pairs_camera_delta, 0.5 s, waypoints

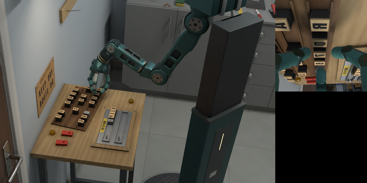R -206 -7 1998, -15 97 16, 76 22 -61, 39, tips 0 -28 152, 25 14 153, -24 14 152. Base. Camera 1239, 7 -81 -58

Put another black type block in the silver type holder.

position x=-2 y=-2 z=+3 rotation rx=+0.4 ry=+0.2 rz=+0.2 grip=+1 thumb thumb_x=+0 thumb_y=+0 thumb_z=+0 index index_x=+0 index_y=+0 index_z=+0 middle middle_x=+0 middle_y=+0 middle_z=+0 | base forward=+0 left=+0 turn_left=+0.0
